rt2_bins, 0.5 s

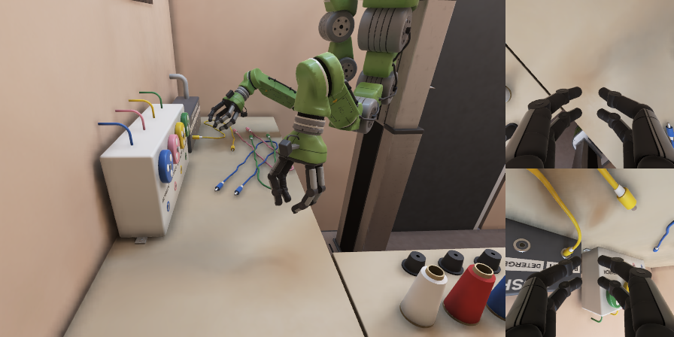R 562 -56 108, 63 51 -58, -63 78 0, 23, tips 18 -20 146, 18 20 147, -18 20 147, -18 -20 146. L 380 543 137, 16 20 -97, 73 -68 -1, 24, tips 18 20 146, 18 -20 147, -18 -20 147, -18 20 146. Base. Camera 507 1030 474, -8 -88 -47, -100 8 2

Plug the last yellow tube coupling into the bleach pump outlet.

0 111 127 126 130 124 198 207 128 128 128 128 128 128 128 128 128 128 128 128 128 128 128 128 128 128 206 128 128 128 128 128 128 128 128 128 128 128 128 128 128 128
